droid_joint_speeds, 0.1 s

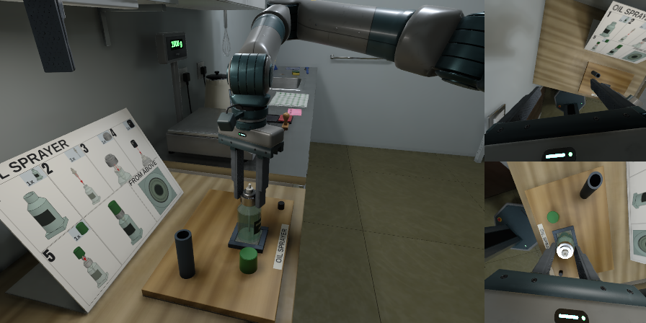R joints 108 58 -119 128 -91 73 -155, 468 -302 139, 0 0 -100, 69 -73 -1, 47. L joints 113 1 -86 50 105 -108 52, 691 -17 452, 0 0 -100, 0 -100 0, 128. Torso joints 801. Camera 567 211 481, -14 -89 -44, -99 16 0

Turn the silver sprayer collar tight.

[0.00, 0.00, 0.00, 0.00, 0.00, 0.00, 0.00, 0.93, 0.00, 0.00, 0.00, 0.00, 0.00, 0.00, 0.00, 0.00, 0.000]
